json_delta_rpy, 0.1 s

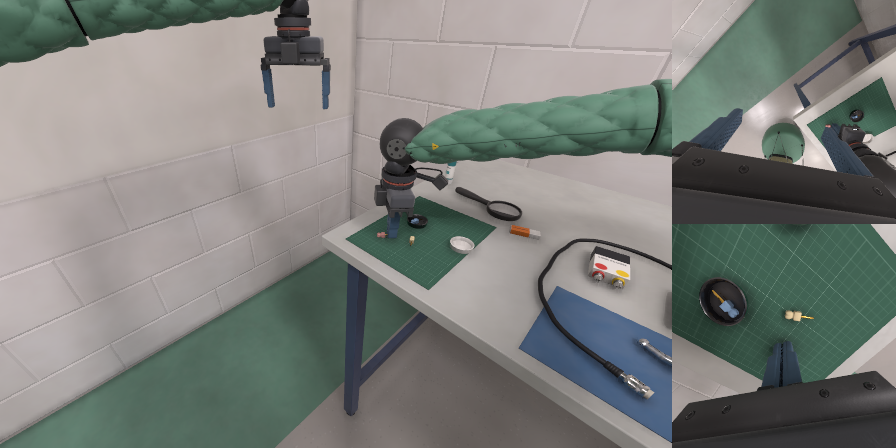R 730 -41 14, 0 0 -100, -98 -18 0, 1. L 829 184 269, 0 0 -100, 0 -100 0, 110. Camera 152 12 412, 83 11 -55, 13 -99 0

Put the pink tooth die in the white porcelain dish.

{"right": {"position": {"x": 0.1, "y": 0.4, "z": 4.5}, "grip": 0.00}}
